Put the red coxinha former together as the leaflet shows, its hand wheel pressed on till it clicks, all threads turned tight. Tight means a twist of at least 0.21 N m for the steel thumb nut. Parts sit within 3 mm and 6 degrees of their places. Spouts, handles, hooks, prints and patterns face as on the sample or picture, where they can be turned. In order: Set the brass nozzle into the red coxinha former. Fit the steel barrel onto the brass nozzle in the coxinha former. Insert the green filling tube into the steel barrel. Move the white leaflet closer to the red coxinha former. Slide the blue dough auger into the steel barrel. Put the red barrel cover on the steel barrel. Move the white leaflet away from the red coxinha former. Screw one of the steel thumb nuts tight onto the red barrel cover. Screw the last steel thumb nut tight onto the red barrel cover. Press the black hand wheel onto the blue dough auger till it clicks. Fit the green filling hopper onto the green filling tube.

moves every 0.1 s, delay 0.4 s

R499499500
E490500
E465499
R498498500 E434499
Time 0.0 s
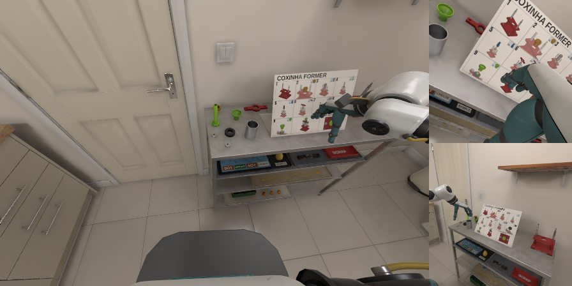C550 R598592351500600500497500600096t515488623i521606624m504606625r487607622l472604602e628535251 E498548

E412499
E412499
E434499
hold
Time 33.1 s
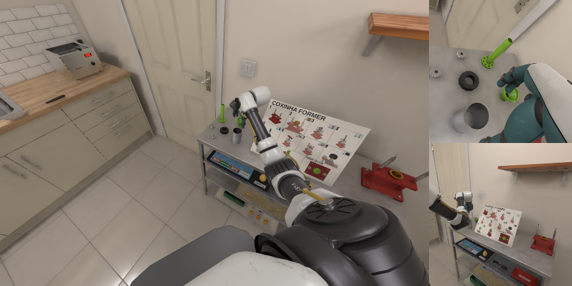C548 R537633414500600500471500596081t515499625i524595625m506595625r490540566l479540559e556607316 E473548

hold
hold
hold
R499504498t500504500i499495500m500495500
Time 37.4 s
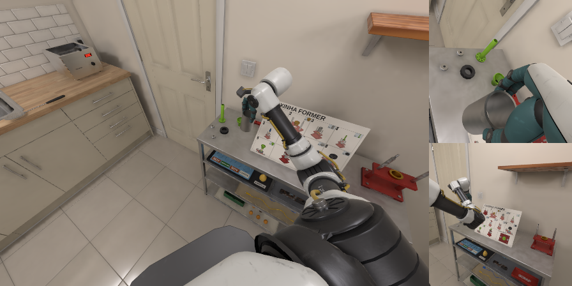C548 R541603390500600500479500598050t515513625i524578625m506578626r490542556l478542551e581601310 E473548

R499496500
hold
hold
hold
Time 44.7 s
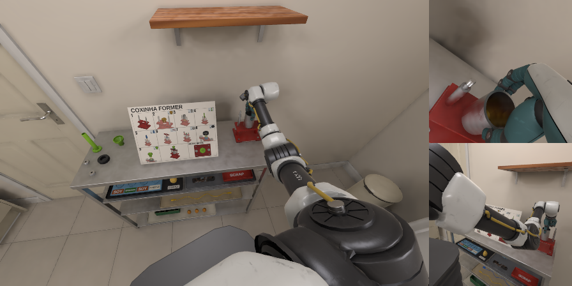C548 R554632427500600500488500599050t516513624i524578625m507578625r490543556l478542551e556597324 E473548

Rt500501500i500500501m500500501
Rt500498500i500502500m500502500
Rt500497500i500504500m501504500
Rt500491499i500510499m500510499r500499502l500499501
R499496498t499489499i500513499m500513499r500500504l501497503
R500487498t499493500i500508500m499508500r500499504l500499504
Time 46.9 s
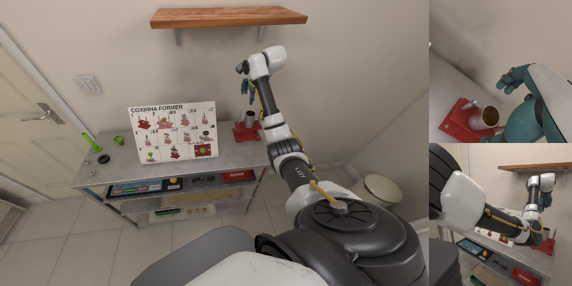C548 R542593413500600500480500598074t515502624i524591626m506591625r490540566l479539559e557593327 E473548

B501501502
B504502510
B508504521
B512507532
B516510543
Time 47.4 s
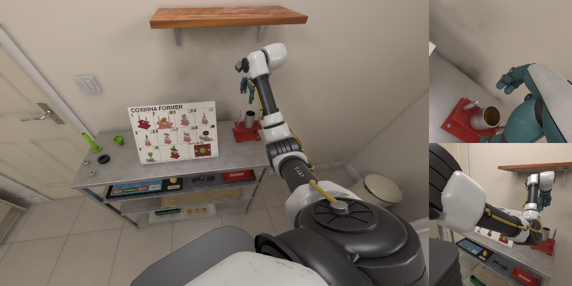C548 R541593412500600500480500598074t515502624i524591626m506591625r490540566l479539559e557593327 E473548

B519512552
B523514561
B525516568
B527518574
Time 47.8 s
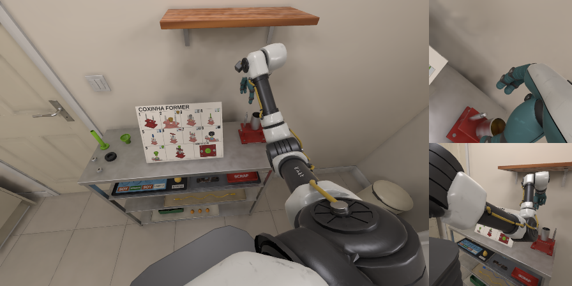C548 R541593412500600500480500598074t515502624i524591626m506591625r490540566l479539559e553593329 E473548

B528519579
B530520583
B530519583
B531520585
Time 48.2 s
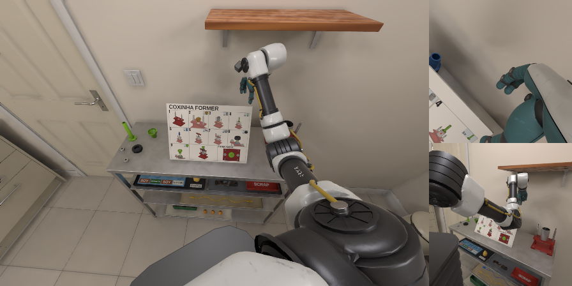C548 R541593412500600500480500598074t515502624i524591626m506591625r490540566l479539559e552593329 E473548

B530520583
B528519579
B526517572
B525516568
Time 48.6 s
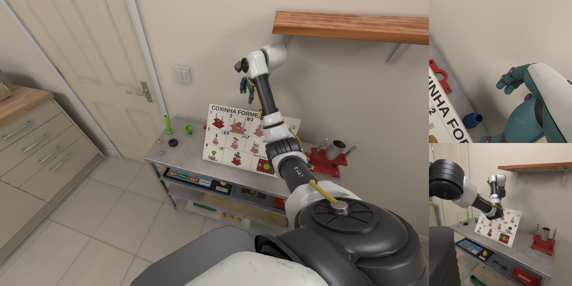C548 R541593412500600500480500598074t515502624i524591626m506591625r490540566l479539559e552593329 E473548

B522514559
B518511550
B515509541
B511507531
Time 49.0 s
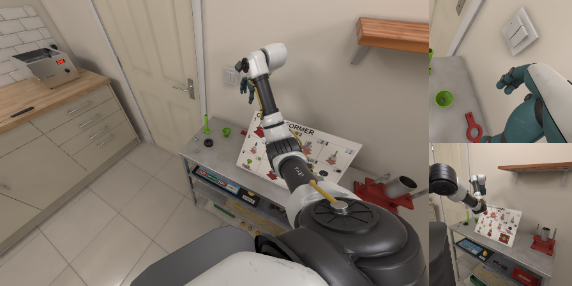C548 R541593412500600500480500598074t515502624i524591626m506591625r490540566l479539559e554593328 E473548

B507504520
hold
hold
hold
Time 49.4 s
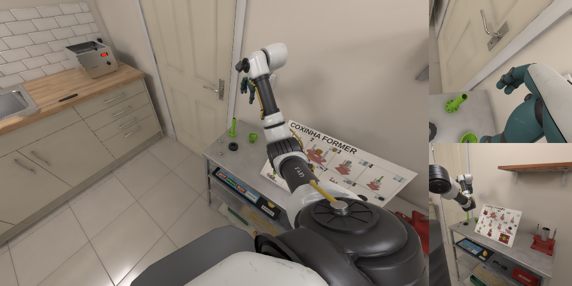C548 R542593412500600500480500598074t515502624i524591626m506591625r490540566l479539559e557593327 E473548

hold
hold
hold
R500508504t500514500i500489500m500488500
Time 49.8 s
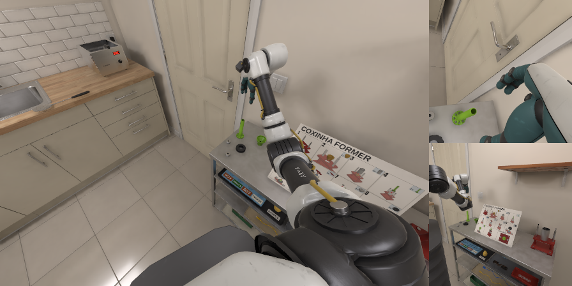C548 R542593412500600500480500598074t515502624i524591626m506591625r490540566l479539559e558593327 E473548

R503519509500499500500
R504533516500497500500t500513500i500489500m500488500
R504542521500496500500t500503500i499499500m500498500
R502549522500496500500t501513498i499494499m500493498r500500498l500501499
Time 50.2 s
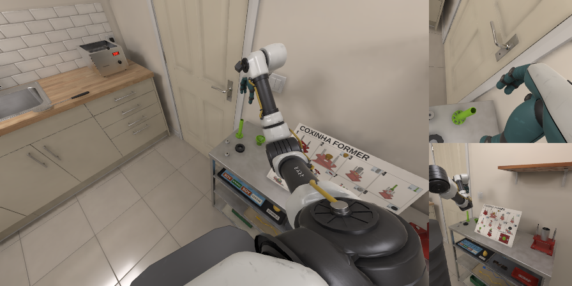C548 R541593412500600500480500598073t515503624i524590626m506591625r490540566l479539559e557593327 E473548

R501550519501496500500t500501500i500498499m500498499r501500500l500501500
R500550514501496499500t501513498i500491499m500491498r500500498l500500499
R501546508501497499500t499495501i500500501m500501501r500500501l500500501
R500537503501498500500
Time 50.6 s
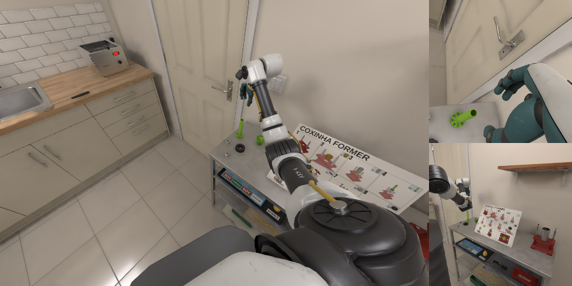C548 R543607420500600499476501597048t515516624i524580626m506578625r490540566l479539559e555595326 E473548

R500526500t499493501
R499513499i500501500
hold
hold
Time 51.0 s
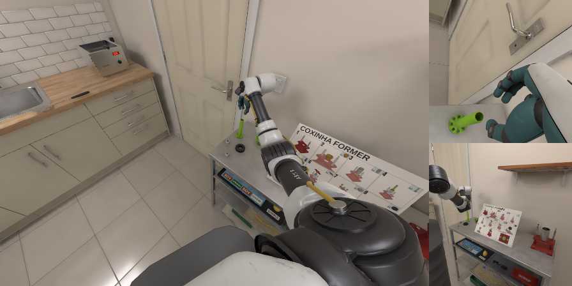C548 R543626425501600499472501596036t515523624i523574625m506573624r490540565l478539559e553598325 E473548

hold
R500505498t500505500i500494500m500495500
R500512498
R500518497t500505500i500494500m500495500
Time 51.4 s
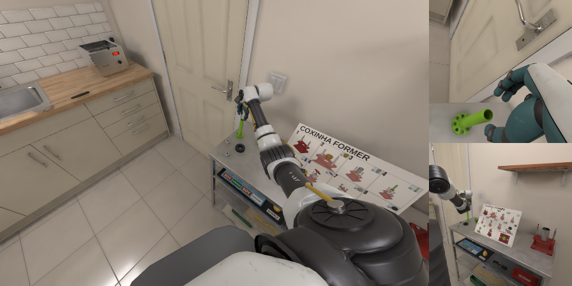C548 R543632425500600500471500596043t515518624i523576626m506576625r490540566l478539560e553599324 E473548

R500517498t500504500i500494500m500495500
R500516498t500504500i500494500m500495500
R500514498i500494500m500495500
R499508498t500504500i500494500m500495500
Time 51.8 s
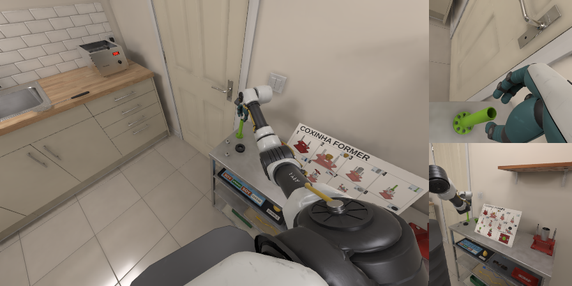C548 R543636425500600500471500596033t515523624i523570626m506571625r490540566l478539560e553600323 E473548

Rt500504500i500494500m500495500
Rt500504500i500494500m500495500
Rt500504500i500493499m500495500
Rt500499500i500499499m500495500
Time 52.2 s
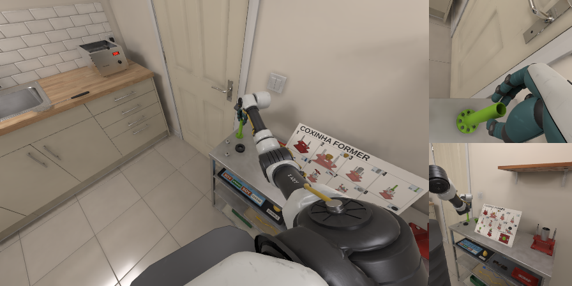C548 R543642425500600500471500596023t515527624i523563626m506565625r490540566l478539560e552601323 E473548

R500498498m500495500
Rt501503499i500497499m500500499
Rt501512497i499493498m500498498r500500499l501500499
Rt501518495i499491498m500496497r500500497l501500497
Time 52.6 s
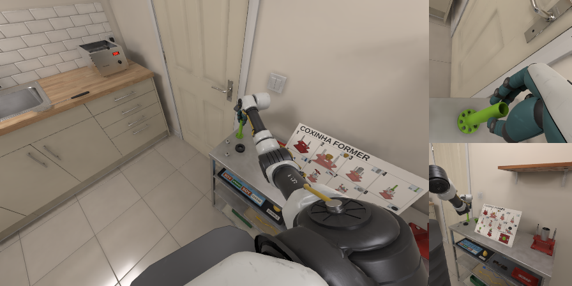C548 R543642425500600500471500596016t515528625i524559626m506559626r490540566l478539560e552601323 E473548

Rm499494498
Rt502515496r500500497
R499492498t502515496i498491497m499493497r500500497l500500498
R499483498m500493497l501500498
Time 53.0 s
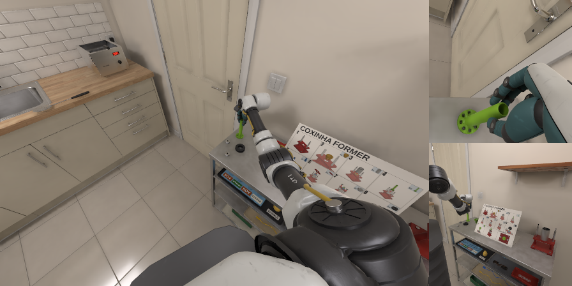C548 R543643425500600500471500596014t514529624i524558625m507559625r490540565l479539559e552601322 E473548

R499474495t503516496r500500497l501501498
R498469489500501500500i497491496r500500497l500501498
R496469478500502499500i497490496l500500498
R494471466500503500500t502517495r500501497l500500498
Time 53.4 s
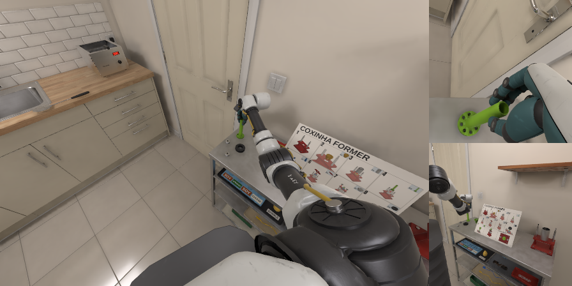C548 R543640425500600500471500596013t514530624i525557626m506558625r490540561l479540556e553601322 E473548

R493473456500503500500t503519494i497489496m500492496l500501498
R492472451500503500500t503520493i497488495
R491471449499503500500r499501499l500501499
R490471449499503500500l500501499
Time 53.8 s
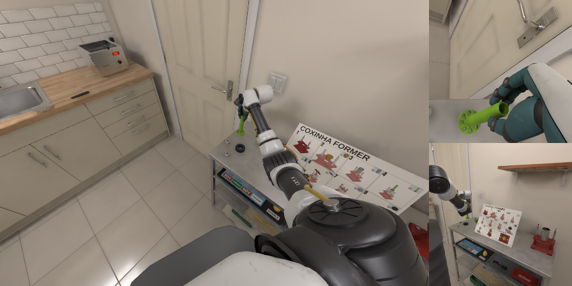C548 R542629418501600500473500596013t514530624i524558626m506558625r490540558l479540553e558604318 E473548

R490472449499503500500r500501499
R490472448499503500500
R490472448499503500500
R490471448499503500500
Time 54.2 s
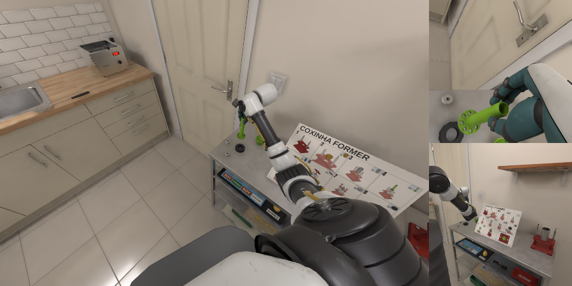C548 R539619399501600501478499597013t515530624i524558625m506558625r490542557l478542551e568609309 E473548

R491473451499503501500
R491475456
R492479464499502500500
R493484473
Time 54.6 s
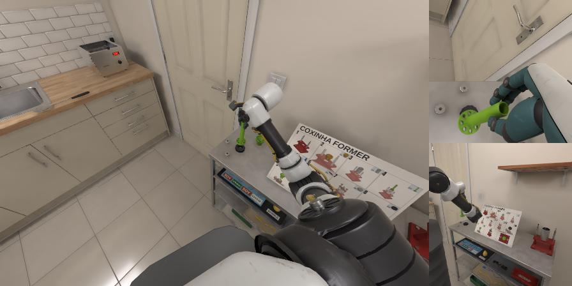C548 R535609380501600501482499598013t515530624i524558625m506558625r490542556l478542551e577609304 E473548

R495489483499501500500
R496494492
hold
hold
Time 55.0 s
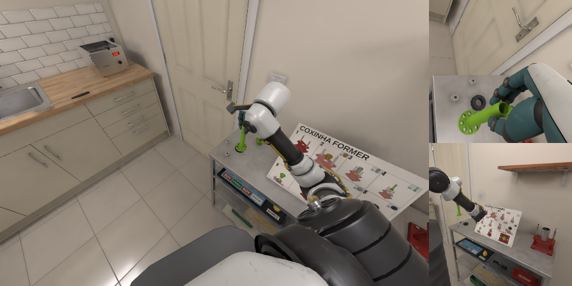C548 R533601365500600501484499599013t515530624i524558625m506558625r490542556l478542551e582606303 E473548

R498499500
hold
hold
hold
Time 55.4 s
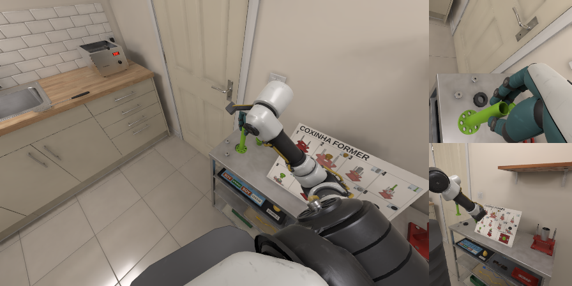C548 R532600363500600500485500599013t515530624i524558625m506558625r490542556l478542551e583605303 E473548

hold
R496499500
R495500501
hold
R497499500
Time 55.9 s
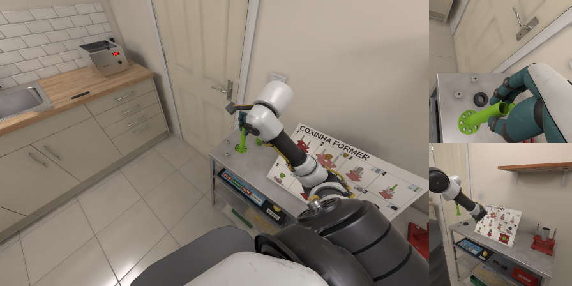C548 R533600363500600500485500599013t515530624i524558625m506558625r490542556l478542551e584605303 E473548

hold
hold
hold
B499499497
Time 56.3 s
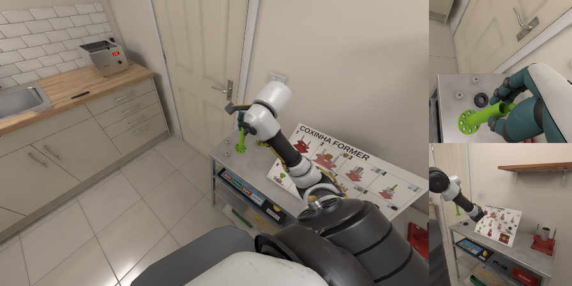C548 R532600364500600500485500599013t515530624i524558625m506558625r490542556l478542551e580607303 E473548

B497498488
B495495477
B492493466
B490491456
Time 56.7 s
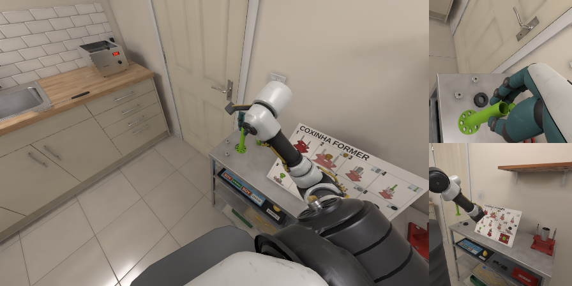C548 R532600363500600500485500599013t515530624i524558625m506558625r490542556l478542551e581607303 E473548

Ri497487495m499492497r499501500 B487489447
B486487438
B484486431
B482485425
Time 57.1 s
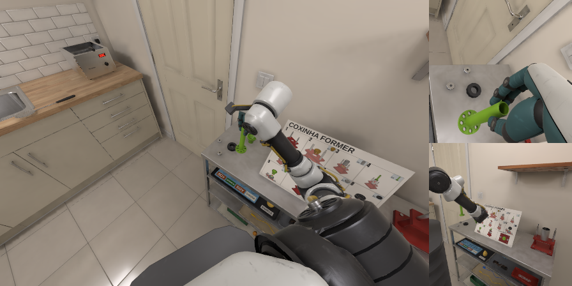C548 R532600363500600500485500599013t515530624i524558625m506558625r490542556l478542551e582607302 E473548

B481484420
B480484417
B480484417
B480484417
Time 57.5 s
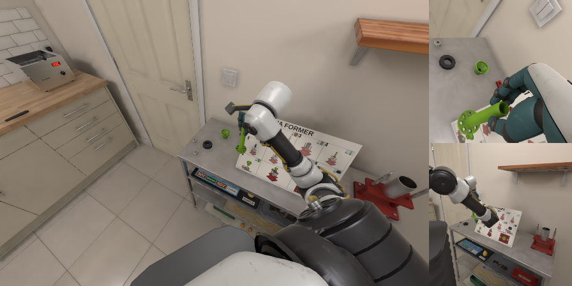C548 R532600363500600500485501599012t515531624i524558626m505558625r490543556l478542551e581607302 E473548

B481484418
B481485421
B483486427
B484486432
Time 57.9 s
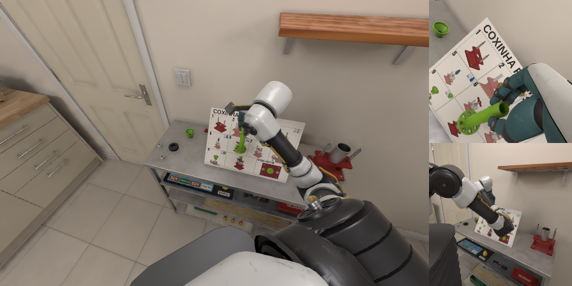C548 R532600363500600500485500599012t515531624i524558626m505558625r490543556l478542551e580607303 E473548

B486488440
B488490449
B490492459
B493493468
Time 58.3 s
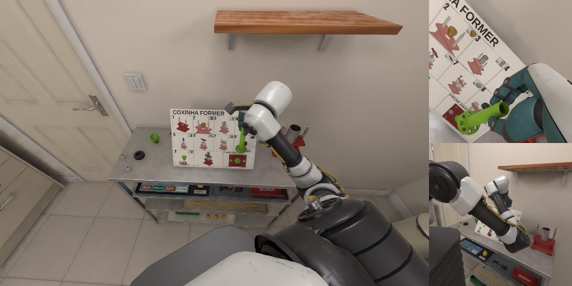C548 R532600363500600500485500599012t515531624i524558626m505558625r490543556l478542551e580607303 E473548

Rt503519494i497486494 B495496479
hold
hold
hold
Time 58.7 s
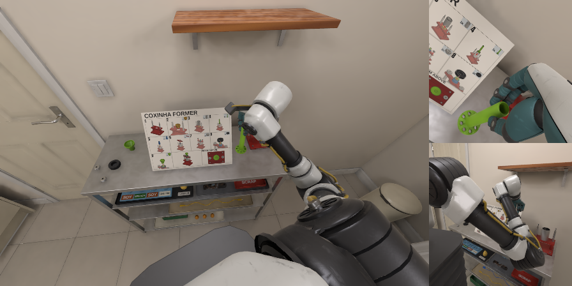C548 R532600363500600500485500599012t515531624i524558626m505558625r490543556l478542551e580607303 E473548

hold
hold
hold
hold
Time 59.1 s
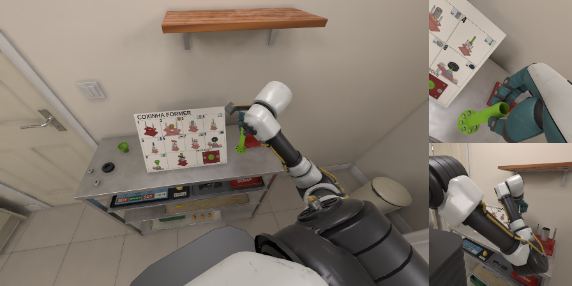C548 R532600363500600500485500599012t515530624i524557625m505558625r490543556l478542551e580607303 E473548

hold
hold
R503497509
R511494520
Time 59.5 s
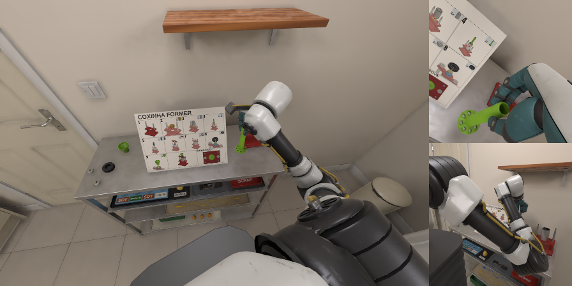C548 R532600364500600500485500599012t515530624i524557625m505558625r490543556l478542551e581607303 E473548

R520492533
R525490542
R528488549501501501500
R529487552
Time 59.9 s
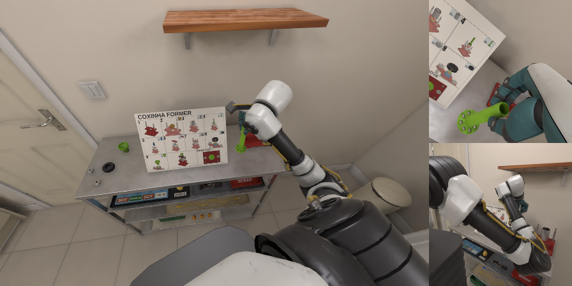C548 R534600367501600500485500599012t515530624i524557625m505558625r490543556l478542551e588601304 E473548

R529487553501501500500
R529488552t502519494i497486494m500493497
R529488551501501500500
R529489549
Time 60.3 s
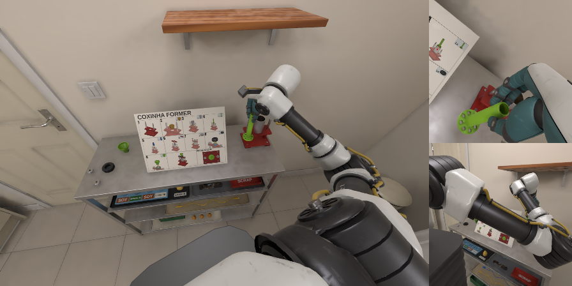C548 R545596384500600500485500599012t515530624i524557625m505558625r490543556l478542551e594589308 E473548

R526491543
R521495535
R515503525
R510511516
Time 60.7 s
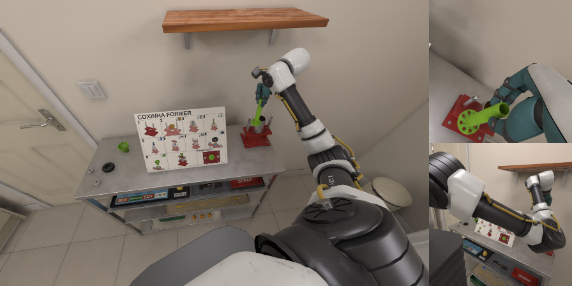C548 R557592404499600500486500599013t514530624i523557625m505558625r490543556l478542551e583589317 E473548

R505516508
R501515502
R499510499
hold
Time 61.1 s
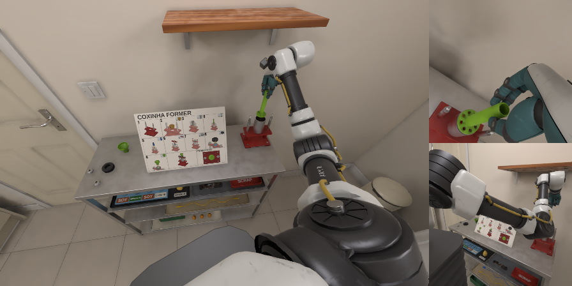C548 R565593415499600500486500599013t514530624i523557625m505558625r490543556l478542551e575587324 E473548

hold
hold
hold
hold
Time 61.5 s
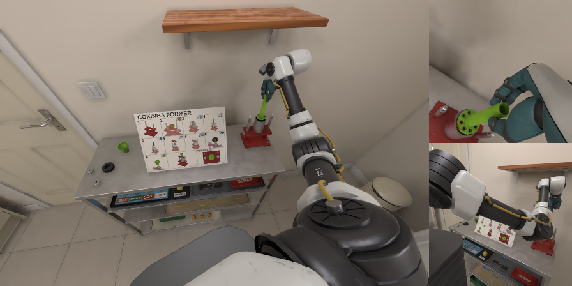C548 R565598416500600500486500599013t514530624i523557625m505558625r490543556l478542551e575589323 E473548

R501497497
hold
hold
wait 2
R500500499
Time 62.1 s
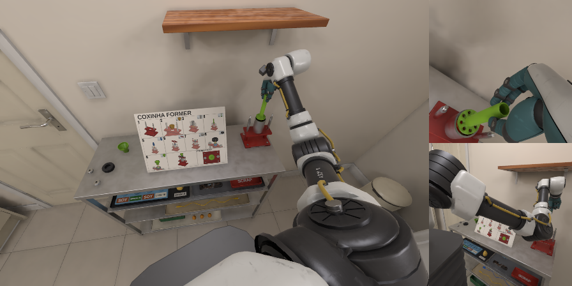C548 R565598416500600500486500599013t514530624i523557625m505558625r490543556l478542551e576589322 E473548

R500501499
R500503499
R499504499
R499505499
R499504498
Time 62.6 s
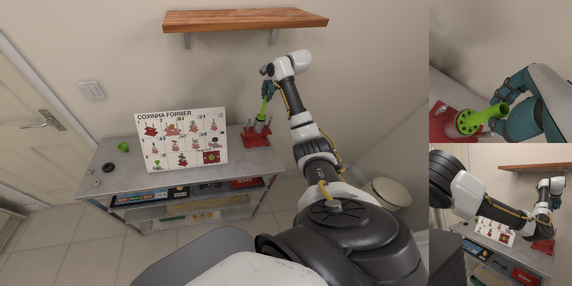C548 R565599416500600500486500599013t514530624i523557625m505558625r490543556l478542551e576589322 E473548

R500503498
R500502498
R500501498
hold
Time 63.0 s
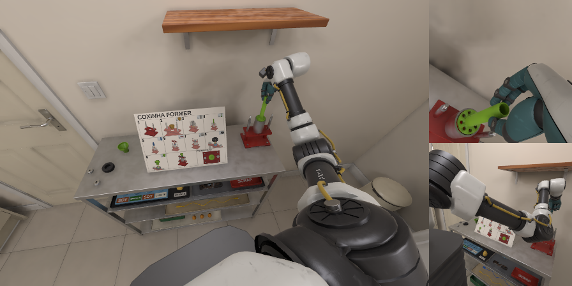C548 R565601416500600500486500599013t514530624i523557625m505558625r490543556l478542551e576590321 E473548

hold
R499499499
R499504499
R499512499
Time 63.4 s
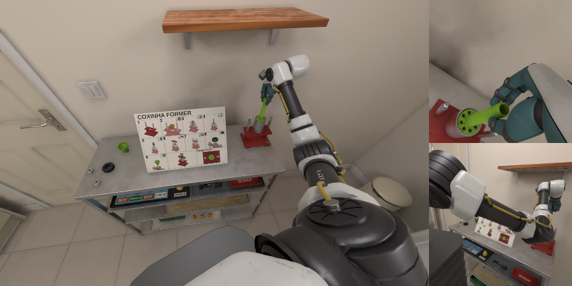C548 R566602416500600500486500599013t514530624i523557625m505558625r490543556l478542551e576590321 E473548

R499518498
R499521498
R499522499
R499523499
R499519499
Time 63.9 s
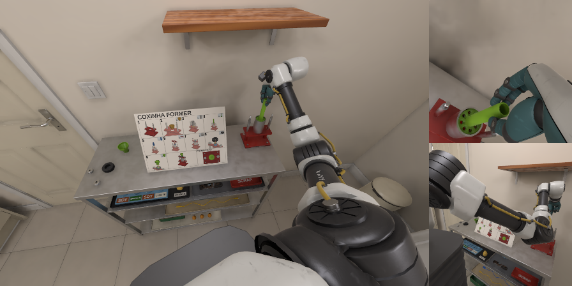C548 R566606416500600500486500599013t514530624i523557625m505558625r490543556l478542551e577592320 E473548

R499514498
R500509498
R500506498
R499502499
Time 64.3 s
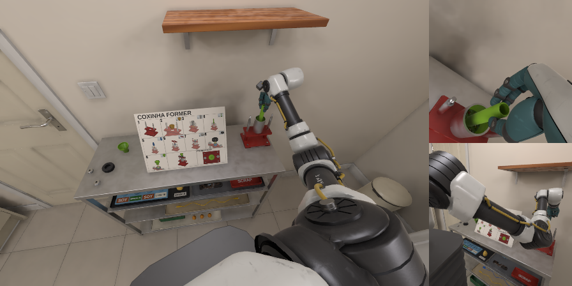C548 R565615417500600500486500599013t514530624i523557625m505558625r490543556l478542551e576595317 E473548

hold
hold
hold
Rt501510498i499492498m500497499
